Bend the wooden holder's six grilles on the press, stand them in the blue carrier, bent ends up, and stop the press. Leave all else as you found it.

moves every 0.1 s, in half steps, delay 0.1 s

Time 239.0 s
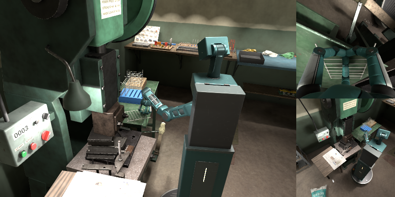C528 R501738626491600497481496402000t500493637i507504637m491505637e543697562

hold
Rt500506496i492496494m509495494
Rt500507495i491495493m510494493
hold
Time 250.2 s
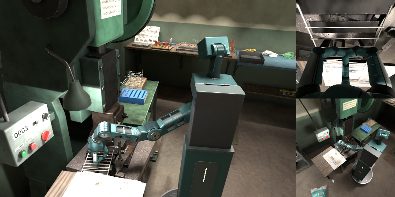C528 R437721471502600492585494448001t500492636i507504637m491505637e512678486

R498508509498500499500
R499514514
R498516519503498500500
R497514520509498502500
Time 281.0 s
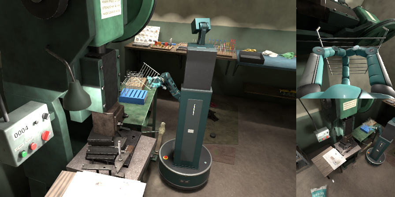C528 R505665636437454438509416553001t500492636i507504637m491505637e586727677

R454514558444520458500
R456516559444518461500
R456520562444518461500
R458522563442520461500
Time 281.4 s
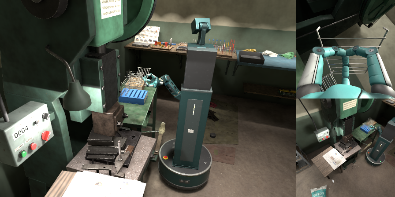C528 R495668650415457468497444583001t500492636i507504637m491505637e591728677

R459524562439520465500
R461526563440518467500
R462530561438518469500
R462532561439518472500
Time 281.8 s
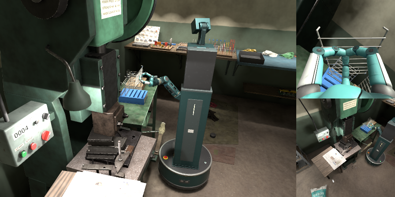C528 R486673663404472494499482598001t500492636i507504637m491505637e592728678

R463534560438518473500
R467536558441518476500
R472534551446516479500
R480526537458512486500
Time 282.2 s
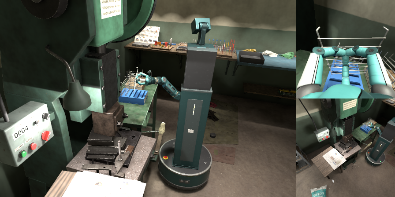C528 R477682678401498516515531594001t500492636i507504637m491505637e590727678

R486516522474508491500
R494508511488504496500
hold
hold
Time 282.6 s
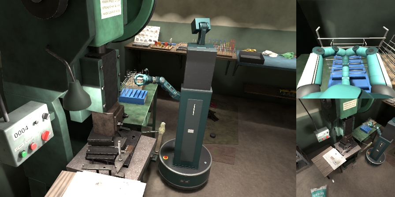C528 R474686685403509522524550583001t500492636i507504637m491505637e588727678

R501500498
hold
hold
hold
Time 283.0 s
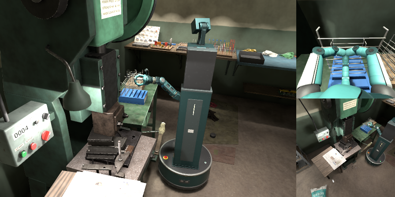C528 R474686684403509522524550583001t500492636i507504637m491505637e588727678

hold
R488500503
R474502505
R467506508502502501500
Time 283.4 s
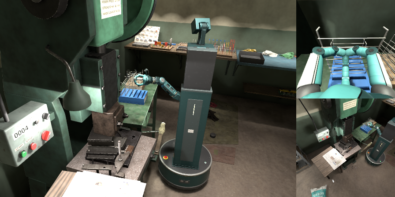C528 R473687685403509522524550583001t500492636i507504637m491505637e587727679

R467512508
R479518504
R494520501
R503526500
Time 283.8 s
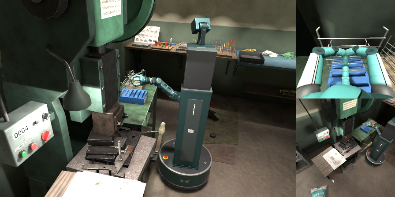C528 R466689686403509523524549584001t500492636i507504637m491505637e583726679

R502528501
R500536500
R500542500
R500544500
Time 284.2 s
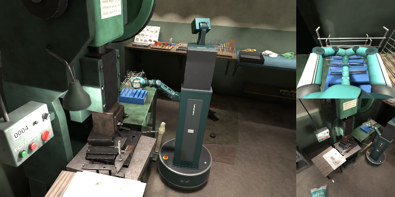C528 R467695686403509523524549584001t500492636i507504637m491505637e586727679

R500542500
R500532500
R500518500
hold
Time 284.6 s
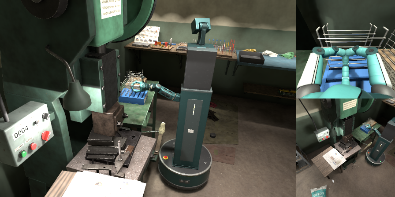C528 R467704686403509523524549584001t500492636i507504637m491505637e589727678

hold
hold
hold
hold
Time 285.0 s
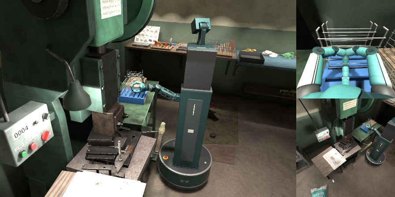C528 R467705686403509523524549584001t500492636i507504637m491505637e589727678

hold
hold
hold
hold
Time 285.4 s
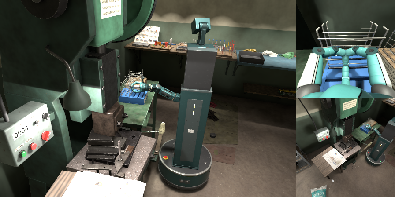C528 R467705686403509523524549584001t500492636i507504637m491505637e589727678

hold
hold
hold
Rt500503498
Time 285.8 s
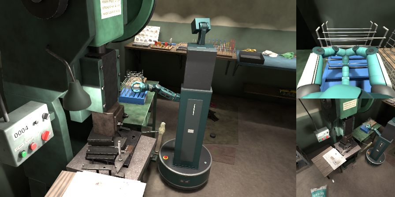C528 R467705686403509523524549584001t500492636i507504637m491505637e589727678

Rt500501498i497498497m504498497
R501500498t500496500i502501499m499500499
Rt500493500i506504499m496503500
Rt500492501i507504500m495503501
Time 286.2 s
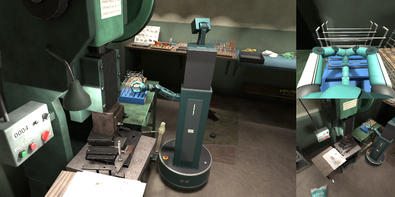C528 R467705686403509523524549584002t500491636i507504637m491505636e590727678

Rt500493501i506504500
Ri504502499m498501500
Rt500499500i501501500
Rt500501500
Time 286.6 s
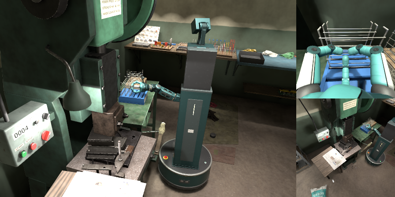C528 R467705686403509523524549584017t500483637i514508636m486508637e590727678

R503500500
R506498499i499499500
R518496496
R530494493
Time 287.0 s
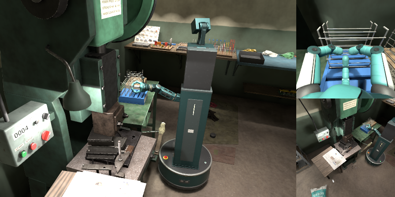C528 R467705686403509523524549584016t500484637i515508636m486508636e590727678

R539484494509500502500
R542468497520498507500
R534448501536496512500
R524430505552496517500
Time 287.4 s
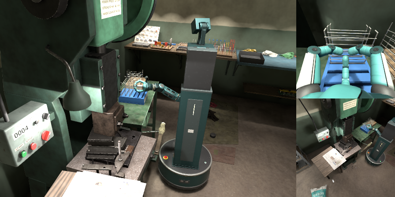C528 R475701685403505523523544587015t500484637i514508636m486508636e596729677

R513420512563496522500
R506420515568496523500
R500424517569496524500
R493428520569496524500
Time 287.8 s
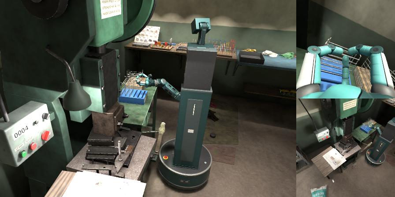C528 R479684686403482517516504599015t500484637i514508636m486508636e593728679

R483436522569496521500
R475442526570494520500
R473448530570494520500
R472452531570494520500
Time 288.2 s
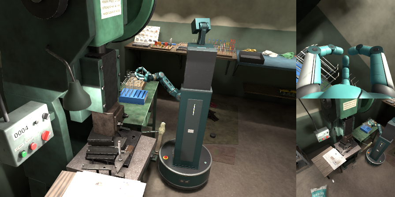C528 R476669691408461497516456588015t500484637i514508636m486508636e580724687

R473454532568490519500
R476454535568488519500
R482458534564488518500
R488462533560488517500
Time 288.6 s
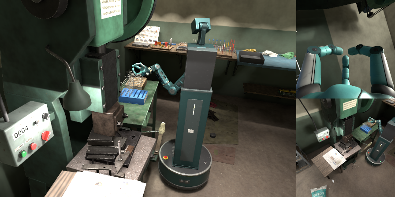C528 R470659697415457469520420556015t500484637i514508636m486508636e565714700

R494470525546492512500
R496480515530494507500
R498490506515496504500
hold
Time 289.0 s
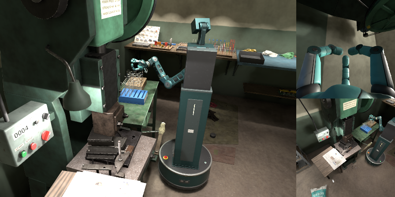C528 R469653702422464449525407527015t500484637i514508636m486508636e557704710

hold
R500500500500502500500
hold
B505500500
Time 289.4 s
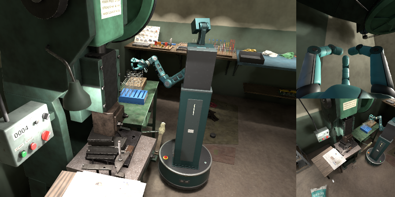C528 R468652702422465448526407525015t500484637i514508636m486508636e556703710

B517500500
B533500501
B546500501
R503500512 B554500501
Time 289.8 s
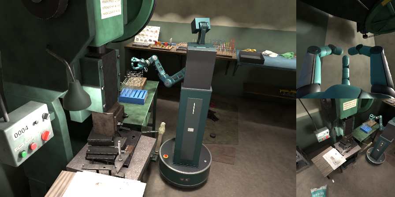C528 R469652707422465448526406524015t500484637i514508636m486508636e557703717

B558500501
B556500501
B549500501
B539500501
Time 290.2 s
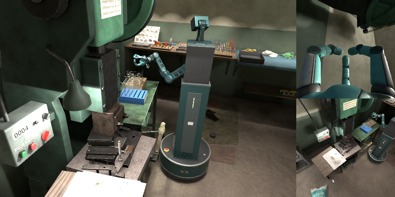C528 R473652733422465448526407525015t500484637i514508636m486508636e561703741

B526500501
B511500500
hold
hold
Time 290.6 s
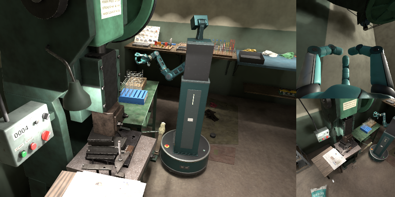C528 R475652746423464448526407526015t500484637i514508636m486508636e562703753

hold
hold
hold
hold
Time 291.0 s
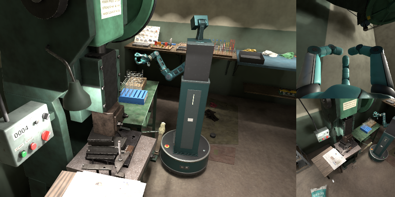C528 R475652744422465448526407525015t500484637i514508636m486508636e562703753

hold
hold
hold
R500504507508496503500
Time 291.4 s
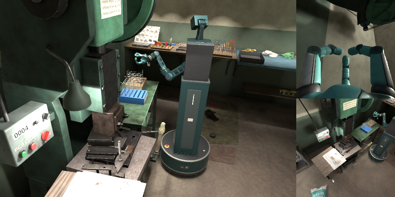C528 R475652744422465448526407525015t500484637i514508636m486508636e562703753

R500510513518492506500
R500518520533488510500
R501526528546482515500
R500534533554478518500
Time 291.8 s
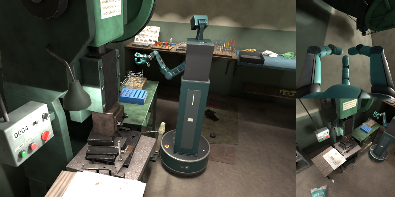C528 R475655746427469439529405514015t500484637i514508636m486508636e561700756

R500542533557476517500
R500546530557474517500
R501546528557472520500
R503548530556470522500
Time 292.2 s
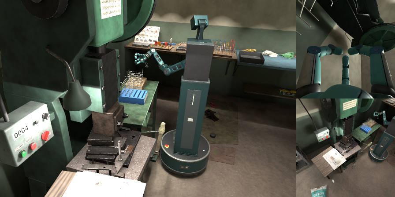C528 R475664753443490418542411482015t500484637i514508636m486508636e558691763

R504550531554470521500
R503552530556468519500
R502554527556466519500
R502554524553464519500
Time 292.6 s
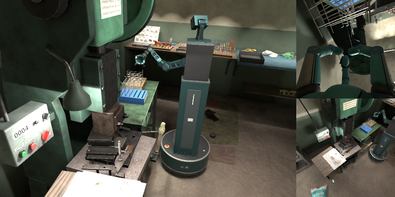C528 R476676759463519409561431461015t500484637i514508636m486508636e554682767

R502550521547466517500
R499536514536474512500
R500524510522484507500
R501512506512492504500
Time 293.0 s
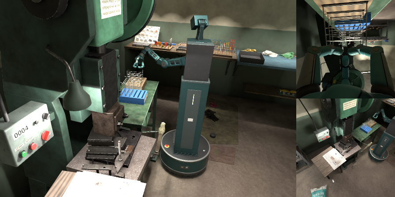C528 R477687764481546413578453458015t500484637i514508636m486508636e550674768

hold
hold
hold
hold
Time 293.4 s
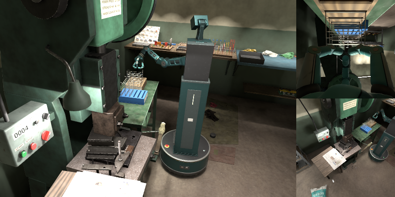C528 R477688765483550415580457459015t500484637i514508636m486508636e550673768

hold
R500500497
hold
hold
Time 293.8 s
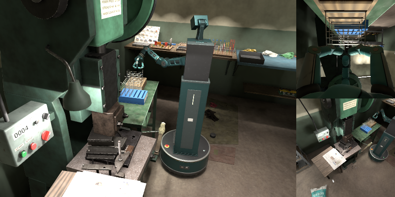C528 R477688764483550415580457459015t500484637i514508636m486508636e550674768

hold
hold
hold
hold
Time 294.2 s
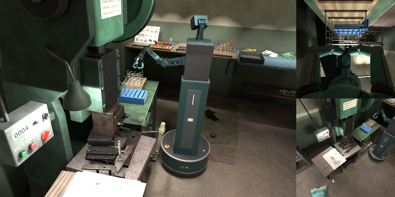C528 R477689764483550415580457459015t500484637i514508636m486508636e550674767

hold
R500506487
R496514472
R492524457
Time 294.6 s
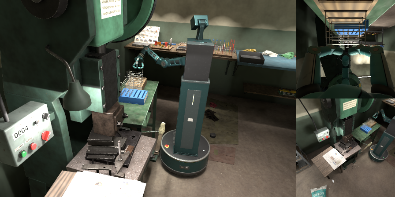C528 R477689763483550415580457459015t500484637i514508636m486508636e550675767

R490526450
R492524457
R496518469
R497512480
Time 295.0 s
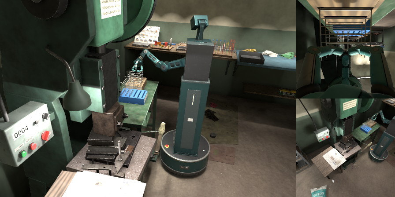C528 R475694754483550415580457459015t500484637i514508636m486508636e550682761

R498508486
hold
hold
hold
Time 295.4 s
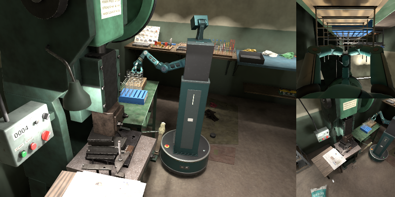C528 R475696751483550415580457459015t500484637i514508636m486508636e550684759

hold
hold
hold
hold
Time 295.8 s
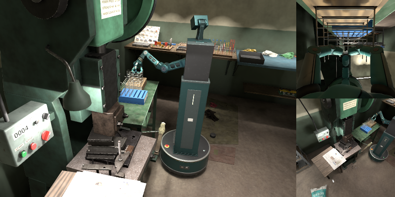C528 R475696751483550415580457459015t500484637i514508636m486508636e550684759

hold
hold
Rt500505500i496498500m504498500
hold
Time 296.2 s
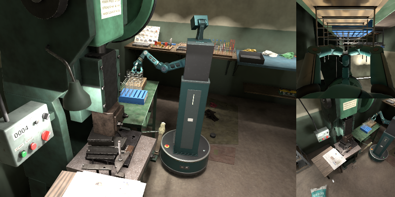C528 R475696751483550415580457459015t500484637i514508636m486508636e550684759

Rt500505500i496498500m504497500
Rt500505500i496497500m504497500
Rt500505500i496498500m504497500
Rt500505500i496497500m500500499
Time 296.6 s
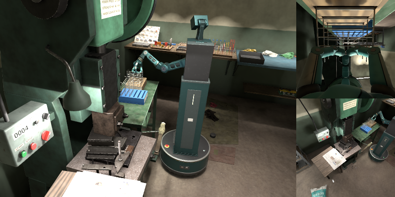C528 R475696751483550415580457459005t500490637i509505637m491505637e550684759

Rt500501499i499500499m502499498
Rt500502497i497498497m505497496
Rt500503497i496498496
Rm506497497
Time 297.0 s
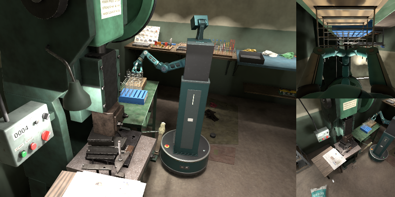C528 R475696751483550415580457459001t500492637i507504636m491505637e550684759

R500496500
R502488501
R500470503
R502454507
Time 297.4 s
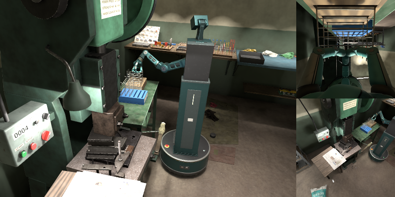C528 R475695751483550415580457459001t500492637i507504636m491505637e550684759

R504440515
R506434522500502500500
R518432539497506500500m506497496
R537438558493512502500t500504497i495497496m506496496
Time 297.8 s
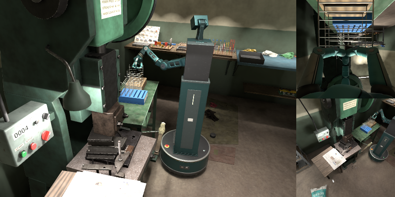C528 R475683754483550415580457458001t500493637i507504636m491505637e548677762

R560446577490520503500i494497495m507496495
R583458589488528503500t500505496i493496495m508496495
R599468591486532505500i493496494m508495494
R609476589488534506500
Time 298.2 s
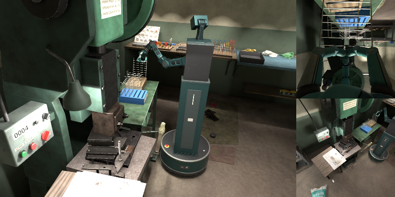C528 R487671769469545416574456449000t500493637i507504636m492505637e556677772

R612480584489534504500t500506495i492495493m510494493
R617484580489534504500
R619488574491534506500
R617488567494534505500
